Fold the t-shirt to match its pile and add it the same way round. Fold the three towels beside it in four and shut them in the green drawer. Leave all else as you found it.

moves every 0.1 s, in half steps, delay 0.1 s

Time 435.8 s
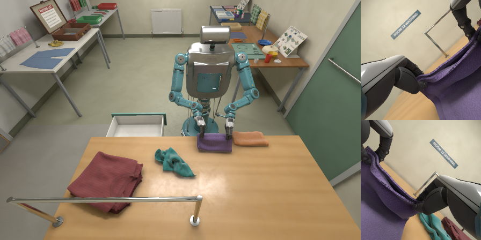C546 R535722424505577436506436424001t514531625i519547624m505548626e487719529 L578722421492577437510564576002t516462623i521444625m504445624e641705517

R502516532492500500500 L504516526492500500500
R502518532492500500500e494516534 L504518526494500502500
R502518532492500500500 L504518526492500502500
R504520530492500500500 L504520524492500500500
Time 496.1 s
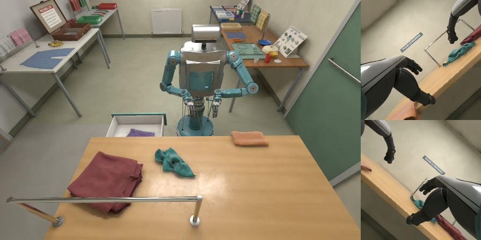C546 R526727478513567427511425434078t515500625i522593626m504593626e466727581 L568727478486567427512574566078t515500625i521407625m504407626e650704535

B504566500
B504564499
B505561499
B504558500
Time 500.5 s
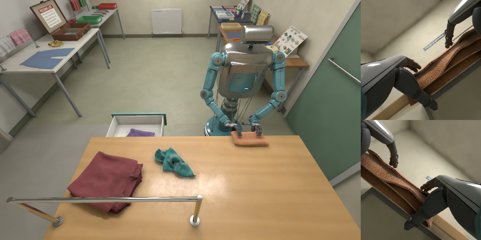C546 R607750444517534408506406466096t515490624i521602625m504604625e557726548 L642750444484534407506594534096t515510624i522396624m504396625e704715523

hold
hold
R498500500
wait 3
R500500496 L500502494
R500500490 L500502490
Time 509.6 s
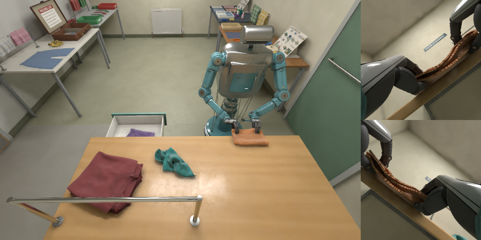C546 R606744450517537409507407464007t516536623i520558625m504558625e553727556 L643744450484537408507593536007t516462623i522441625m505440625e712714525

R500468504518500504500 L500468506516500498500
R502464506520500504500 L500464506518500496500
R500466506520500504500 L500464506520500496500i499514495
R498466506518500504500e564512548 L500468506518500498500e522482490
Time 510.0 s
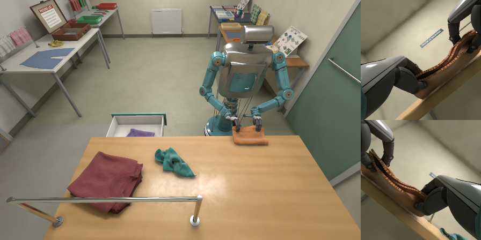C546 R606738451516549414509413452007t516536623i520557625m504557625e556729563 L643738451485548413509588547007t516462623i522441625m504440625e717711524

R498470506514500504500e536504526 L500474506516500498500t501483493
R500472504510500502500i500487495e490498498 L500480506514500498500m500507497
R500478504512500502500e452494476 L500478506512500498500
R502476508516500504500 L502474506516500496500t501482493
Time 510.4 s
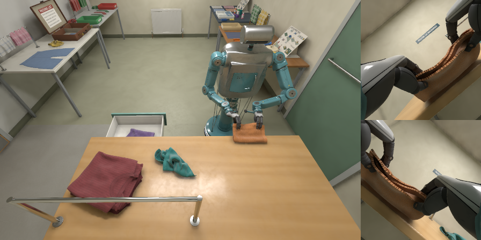C546 R606732452515557419510418444007t516535623i521557625m504557625e563730569 L643733453486558420510582557007t516462623i522441625m504440625e721708523

R504472510522500504500m500493497 L502468508520500496500
R504470512524500504500t501518494i499487495 L502466510522500496500i498514495
R504472512524500506500 L502468512524498496500
R504472512524500506500i499487495 L502470512524498496500m500507497
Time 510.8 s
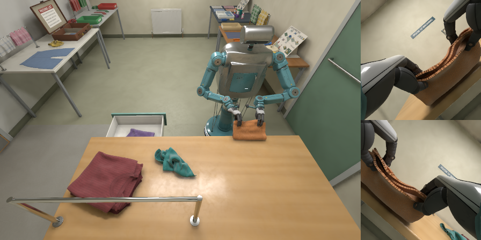C546 R606726455512571431513430430007t516535624i521557625m504556625e549726557 L644726456489571431512570570007t516463624i521442625m504441625e724704520

R504472514524500504500 L502472514524500496500
R506472516524500504500t501519493 L504474516524500496500
R504472516524500504500 L504472518524500496500e502474480
R506474518524502504500 L504472518524498496500e500474478
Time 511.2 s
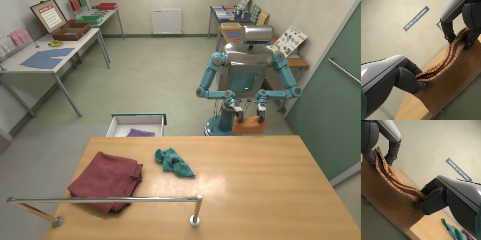C546 R607720459510583445515444419006t516535624i520556625m504556625e547724549 L644720459491583445514556582006t516463624i521442625m504441625e725699517

R506474520524502504500e514490456 L506474520524498496500
R508476522524500504500 L506478522524498496500
R508478524524500504500i500487495 L506480524524498496500
R508482528524502504500 L508482528524500496500
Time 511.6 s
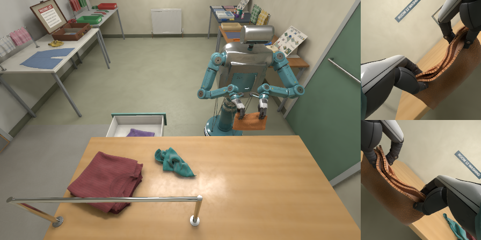C546 R609716464507590458516457411006t516535624i520556625m504556625e550722542 L646716464494591458514542589007t516463624i521442625m504442625e725696514

R510486528524502504500 L508484528522500496500
R510490528524500506500i499487495 L508490528522498496500
R508494530524500504500 L508494530524498496500
R508496536524502504500 L508496534522500496500
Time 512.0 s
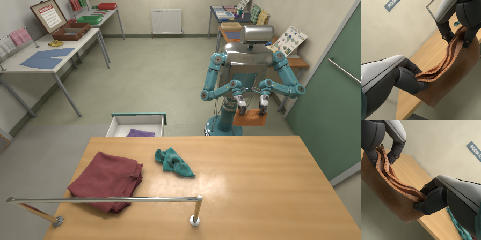C546 R611714471504597476516476404006t516534624i522556625m504556624e558721534 L648714472497597476514524596007t516464624i521443625m504442624e723694511

R510496538522502504500m501494498 L510498538522500496500t502480492e500490494
R510496538520500504500 L510498538520500496500
R512496536518500504500e510488474 L508498536518500498500
R530484526508492500500m500494497e452442424 L506500530516500498500
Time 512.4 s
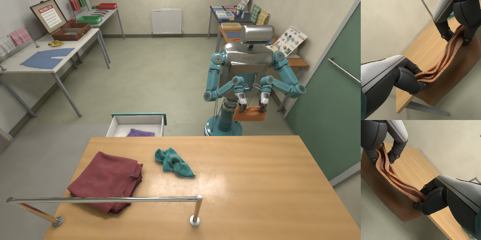C546 R613713479502599490516489402006t517534624i522555625m505555625e563720532 L649713480499599489515511598006t516464624i521443625m504442624e723692510

R522490520506494500500t501521492e388378386 L506500520512500498500
R488510516512504502500e384364406 L502500512508500498500
R476514508512508502500i498487495e434418458
Re480474490
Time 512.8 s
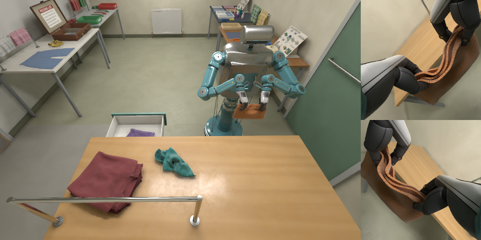C546 R614713484500600495517495401006t517534624i522555625m504555624e546700514 L650713484500600497515503599006t516464624i521443625m504442624e723693510

L502498500
Rm500494498
hold
hold
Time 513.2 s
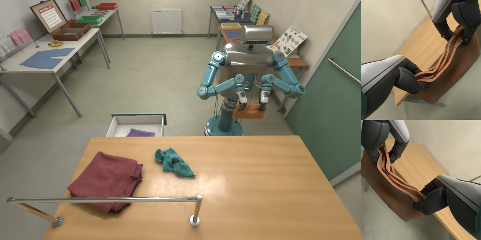C546 R614713484500600497516497401006t516534624i520555625m504555624e543697512 L650713484500600497515503599006t516464624i521443625m504442624e723693510

hold
hold
hold
hold
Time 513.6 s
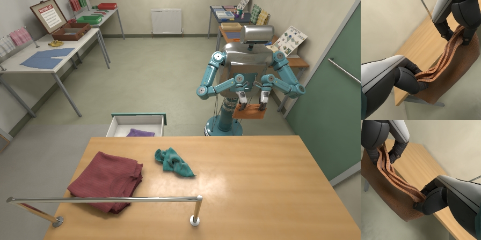C546 R614713484500600497516497401006t516534624i520555625m504555625e543697513 L650713484500600497515503599006t516464624i521443625m504442624e723693510

hold
B500497500
B500492500
B499487500
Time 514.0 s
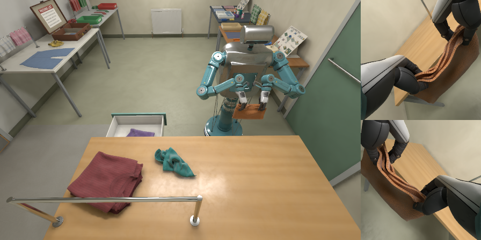C546 R613713484500600497516497401006t516534624i520555625m504555625e543697513 L650713484500600497515503599006t516464624i521443625m504442624e722693510

B498482500
B498477500
B498473501
B498468501
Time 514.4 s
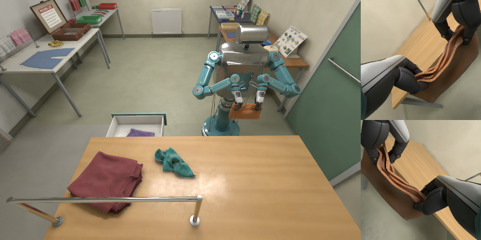C546 R603713485500600497516497401006t516534624i520555625m504555625e532697513 L639713485500600497515503599006t516464624i521443625m504442624e711693511

B498463501
B498459500
B497455500
B497451501
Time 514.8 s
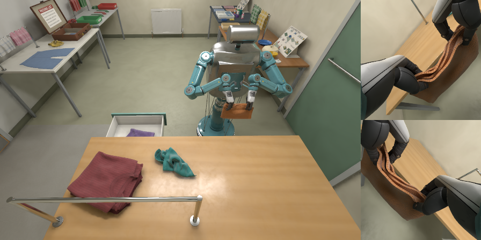C546 R585713485500600497516497401006t516534624i520555625m504555625e514697514 L621713486500600497515503599006t516464624i521443625m504442624e693693512

B496447501
B496443501
B496440501
B496438501
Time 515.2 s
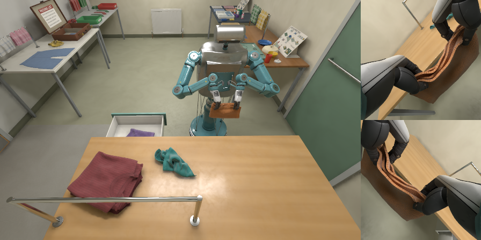C546 R563713487500600497517497401006t516534624i520555625m504555625e496697515 L600713488500600497515503599006t516464624i521443625m504442624e675693514

B496436501
B496433501
B495431501
B495430501
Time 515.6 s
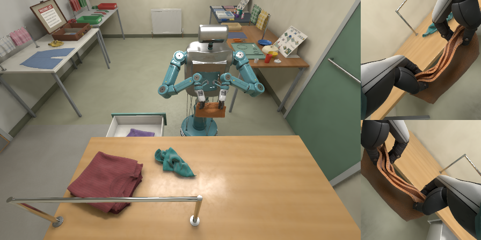C546 R534713489500600497517497402006t516534624i520555625m504555625e467697517 L571713489500600497514503599006t516464624i521443625m504442624e647693516

B496429501
B496428501
B495428501
B495428501
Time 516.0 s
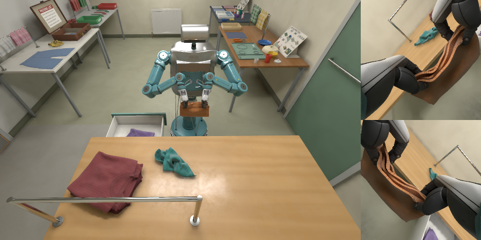C546 R502713490500600497517497402006t516534624i520555625m504555625e436697518 L539713491500600497514503599006t516464624i521443625m504442624e615693518

B495428501
B495429501
B496430501
B496432501
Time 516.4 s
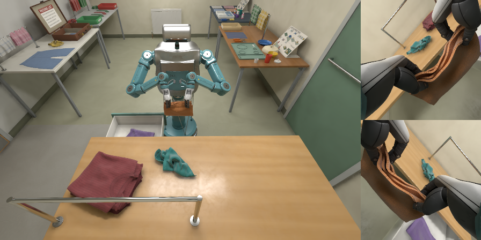C546 R466713492500600497518497402006t516534624i520555625m504555625e396697520 L503713493500600497514503599006t516464624i521443625m504442624e575693520

B496434501
B495436501
B496438501
B496441501
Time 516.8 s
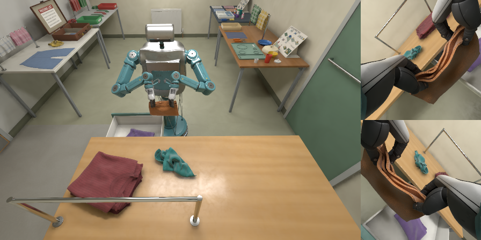C546 R438713494501600497518497402006t516534624i520555625m504555625e367697521 L474713495500600497513503599006t516464624i521443625m504442624e546693522

B496444501
B496447501
B497451501
B497455501
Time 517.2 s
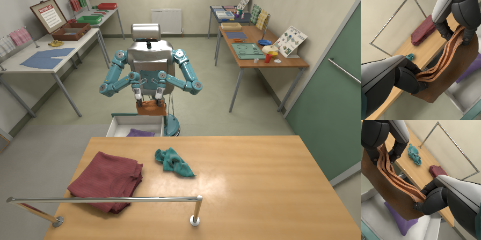C546 R414713495501600497518497402006t516534624i520555625m504555625e343697522 L451713496500600497513503599006t516464624i521443625m504442624e523693524

B498459500
B498464500
B498469501
B498473501
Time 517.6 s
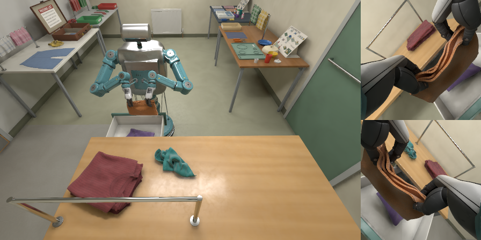C546 R399713496501600497518497402006t516534624i520555625m504555625e330697523 L436713497500600497513503599006t516464624i521443625m504442624e509693524

B498478500
B499483500
B499488500
B500493500
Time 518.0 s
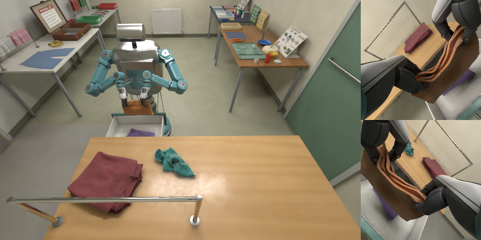C546 R390713496501600497519497402006t516534624i520555625m504555625e320697523 L427713497500600497513503599006t516464624i521443625m504442624e499693525

hold
hold
hold
hold
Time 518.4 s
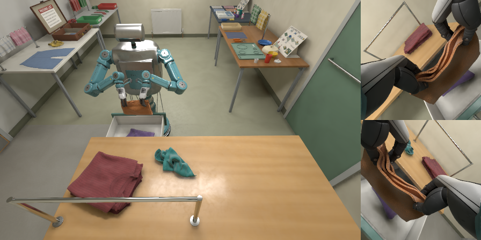C546 R389713496500600497519497402006t516534624i520555625m504555625e318697523 L426713497500600497513503599006t516464624i521443625m504442624e497693525

hold
hold
hold
R498506502500502500500 L498506498
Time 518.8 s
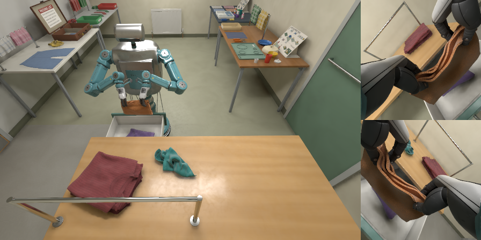C546 R389713496500600497519497402006t516534624i520555625m504555625e318697523 L426713497500600497513503599006t516464624i521443625m504442624e497693525

R498514502500504500500 L498514496502502500500
R496520504502506500500 L496520494502504500500
R496524506502508500500 L496524492502506500500
R494530506502510500500 L494530492502506500500
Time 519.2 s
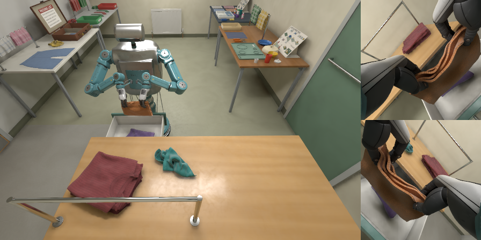C546 R389716497501600497515497401006t516534624i520555625m504555625e318699524 L425716496500600497515503599006t516464624i521443625m504442624e498693526

R494532504502510500500 L494532492502506500500
R496534504502510500500 L496532492500508500500
R496534506502510500500 L496534492500508500500
R496534506502510500500 L496534494502506500500
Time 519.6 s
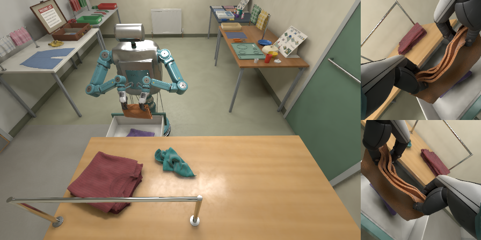C546 R388724498500600499507499400006t516534624i520555625m504555625e317703528 L424724494500600498521502598006t516464624i521443625m504442624e500696529

R496532504500510500500 L496532494502506500500
R498532502500512500500 L498532496502508500500
R498534502502510500500 L500534498502506500500
R498534502504506500500 L500534498502504500500
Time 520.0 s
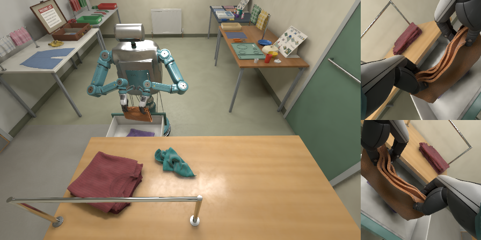C546 R387732499500600499499499400006t516534624i520555625m504555625e317706532 L423732493500600500526500597006t516464624i521443625m504442624e501698531

R498534502504504500500i500487495e498506508 L500534500502502500500
R500534502e496504506 L500534502504502498500e504504506
R500534500502502500500 L502534500e502504504
R500534500504500500500t502522492 L500532500502500498500e500506506
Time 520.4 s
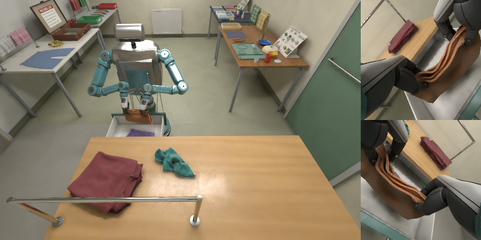C546 R387739499500600501497501400006t516534624i520555625m504555625e317708534 L423739493501600502527498596006t516464624i521443625m504442624e501700532

R500534502 L500534502504500500500
R500534502504500500500 L500534500504500500500
R500534500504500500500 L502536500504500498500
R500534498506500500500 L500534498506500498500
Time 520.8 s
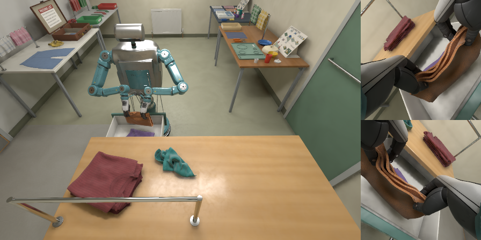C546 R387746499500600504497504400006t516533624i521555625m504555625e316709535 L423746494501600504527495596006t516464624i521443625m504442624e501701534

R498536496508500500500 L500536496508500498500
R498534492510500500500 L498534494508500498500
R498530490510500500500 L498532490510500496500
R498522482512500498500 L496522482510500496500
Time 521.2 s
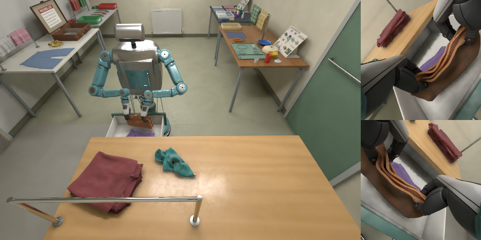C546 R387754498500599511497511401006t516533624i521555625m504555625e317710537 L423754493503599511527488596006t516464624i521443625m504442624e498703534

R497514474512500498500m500494497 L497512474512500496500
R495508466512500498500 L495508466512500496500
R495508462514500500500 L495508462512500496500
R495510464514500500500 L495510464512500498500
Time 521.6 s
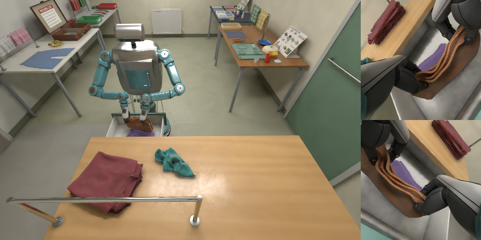C546 R386757492501598521497521402006t516533624i521554625m503554624e318709534 L422756486506598520526479594006t516464624i521443625m504442624e493702530

R495512466512500500500e508488480 L495514466512500498500
R495516470510500500500e508488482 L495516468510500496500
R495520470510500500500 L495518470510500496500
R495522472512500498500 L497520472510500496500
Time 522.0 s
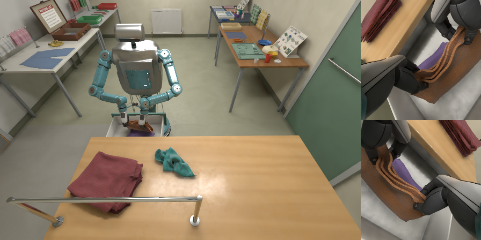C546 R385759486500596528497528404006t516533624i521554625m503554624e320707531 L421759480508596527526471592006t516464624i521443625m504442624e488701527

R497522472512500498500 L497522472510500496500
R495522472508500500500 L497524474510500498500
R497524474506500500500 L497524474508500498500
R496526478508500500500 L497526476506500498500
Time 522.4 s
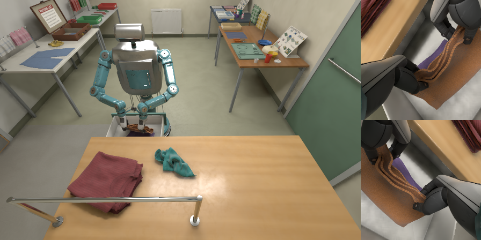C546 R384765479501593536498536407006t516533624i520554625m503554624e324706528 L420765474510593536525463589006t516464624i521443625m504442624e479700523

R496528478508500500500 L496528478506500498500
R496528480506500500500m501494498 L498528480506500498500
R496528482506500500500 L498528482506498498500
R496526484506500500500 L498528484504500498500
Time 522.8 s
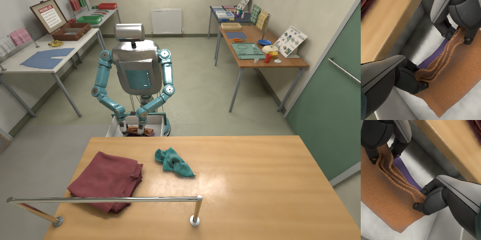C546 R383771475501591541498541409006t516533624i521554625m504554625e329706526 L420771470510591540525458588006t516464624i521443625m504442624e471700522

R496524488i499487495 L496526486504500498500
R498520490502500500500 L498520490
R498516494 L500514494502500496500
R500508496502502502500
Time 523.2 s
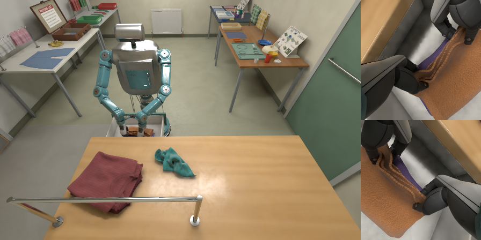C546 R383775473502590543498543410006t516533624i520554625m504554625e331706526 L419775468511590542524456587006t516464624i521443625m504442624e466699521

L500502498
hold
hold
L500500500498500496500
R500500500502500504500
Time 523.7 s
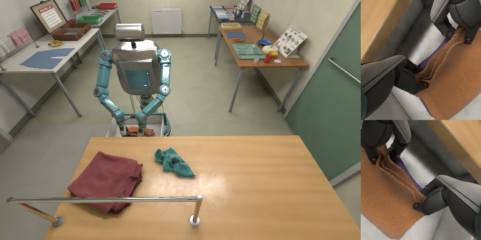C546 R383776473502590543498543410006t516533624i519554625m504554625e332706526 L419776467511590543525456586006t516464624i521443625m504442624e464699521

hold
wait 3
Rt501519494i501489496m500495498 Lt501481493
R500500500500500502500t501517495i501491497m500496499 L500500500500500498500t501482494i500511496
Rt500514496i501494498m500498499 Lt500486495i500508497m500503499
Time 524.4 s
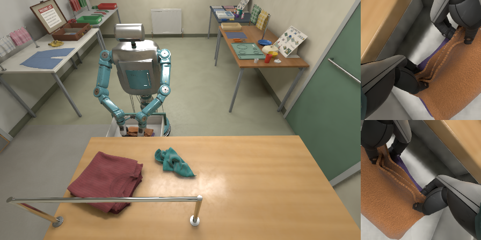C546 R383776473502590543498543410006t516533625i521554625m504554625e332706526 L419776467511590543525456586006t516464624i521443625m504442624e465699521

R500498500502498502500t499507498i500500499m500502499 L500498498498500498500t499496498i500501499m500499500
R500498498502498502500t499499499i500508500m500508500 Lt499504500i500495500m500495501
R500498498t499502500i500504500m500504500 L500498498498502498500t499503500i500497500m500497501
R500498498t499496500i500508500m501508500 L498498498t499508500i500492500m501493500
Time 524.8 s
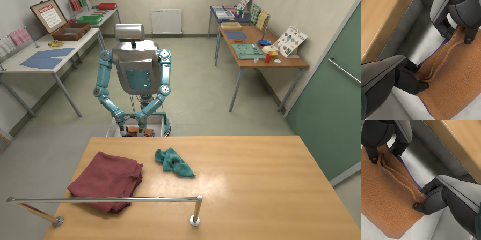C546 R383776472501590544499544410013t516532624i521560625m504560625e333706525 L420776467512590542525456586013t516467624i521439625m504439625e465699521

R500496498500500502500t499498500i500504500m501505500 L498496498t498504500i500496500m501497500
Rt499491499i499510499m501511499 L498498498498500498500t499510500i500490500m500493500
R498498498500500502500t499497500i500502500m500502500 L500498496t500503500i500498500m500498500
R498498496t500494500i500505500m500504500 L500498496498500498500t500506500i500494500m500494500
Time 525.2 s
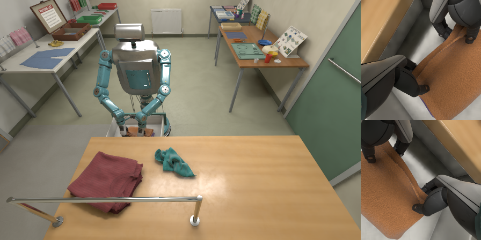C546 R383775472501590543499543410026t515527624i521568625m505568625e332706525 L419775466512590541526457587028t515475624i521431625m504433625e465699521

R498498494498500502500i500502500 L500498496496500498500t500501500i500499500m500498500
R498498494494500502500t500492500i500507500m500508500 L500498496494500500500t500506500i500494500m500493500
R498496496490500502500t500498500i500501500m500502500 L500498496492500502500t500502500i500499500m500498500
R498496496490500502500t500494500i500505500m500506500 L502496494490500502500t500507500i500494500m500493500e522500500
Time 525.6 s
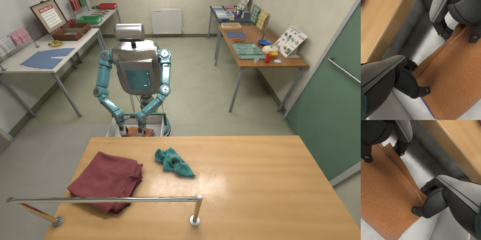C546 R382775471500591541499541409033t515523624i521571625m505571625e332705525 L419775466512591539526459588034t515478624i521428625m504429625e465699521

R498498496490500500500t500498500i500502500m500501500 L502496492488500504500t500502500i500499500m500499500
R498498496492500500500t500492500i500508500m500507500 L500498494490500504500t500507500i500493500m500493500
R498498496494500500500t500492500i500507500m500507500 L500500496494500502500t500507500i500493500m500493500
R500500498496500500500i500506500 L500498498m500494500
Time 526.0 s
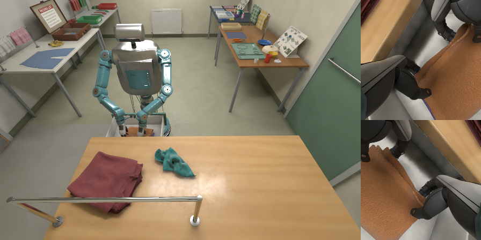C546 R382774470500594534499534406046t515516625i521578625m504577625e330706526 L419774464510594531526467591047t515484624i521422626m504422626e470700521

hold
R500500500
hold
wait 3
R500500500498500500500t500498500i500502500m500502500 L500500500498500500500t501502500i500498500m500498500
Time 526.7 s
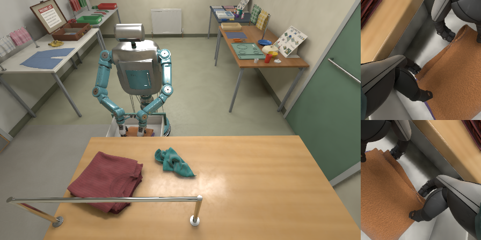C546 R382774470500594533499533406056t515511624i521582625m504582625e330706526 L420774464510595531526467591056t514489624i521418625m504418626e470700521

L500502500
R500500500496500500500t500495500i500505500m500505500 L500502500496500502500t500505500i500496500m500495500
R500500498494500500500t500498500i500502500m500502500 L500502500496500502500t500502500i500498500m500498500
R500502500494500500500t500493500i500507500m500507500 L500502500494500502500t500507500i500494500m500493500
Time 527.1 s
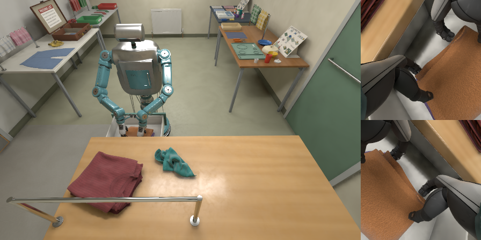C546 R382774469500595530499530405063t515508624i521586625m504586625e329707527 L419774464509595529527470592063t515492624i521414626m504414626e471700522

R498502500494500500500t500498500i500502500m500502500 L500500500494500504500t500502500i500498500m500498500
R500500500492500500500t500493500i500507500m500507500 L502500500492500504500t500507500i500493500m500493500
R500498500488500500500t500497500i500503500m500503500 L500498500490500504500t500503500i500497500m500498500
R500496500484500500500t500492500i500508500m500508500 L500498500486500504500t500508500i500492500m500492500
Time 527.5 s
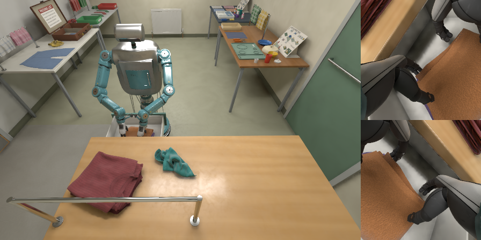C546 R382774469500597524499524403074t515502625i521592626m504592625e327708529 L419774463507597523527476593074t515498625i521408626m504409626e474702523

R500494500482500500500t500497500i500503500m500503500e484502510 L500496500484500506500t500503500i500497500m500497500
R500494500482500500500t501494500i500505500m500505500 L500494502482500506500t500506500i500495500m500494500
R500494502482500500500m500503500 L502492502482500506500
R500494504482500500500 L502492502482500506500
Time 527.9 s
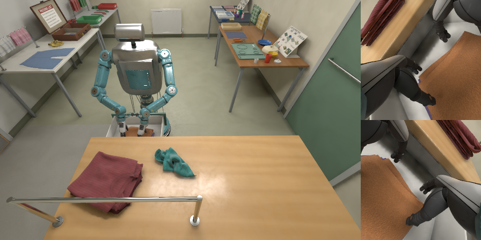C546 R382773469500599510499510401086t515496625i521598626m504597625e324709531 L419773463503599510528490595087t515504625i522403626m504403626e480704527

R498492502482500502500 L500492502482500506500
R500492504482500502500 L500492502484500504500
R500492502484500500500 L502492502486500504500
R500492502488500500500 L502492502488500504500
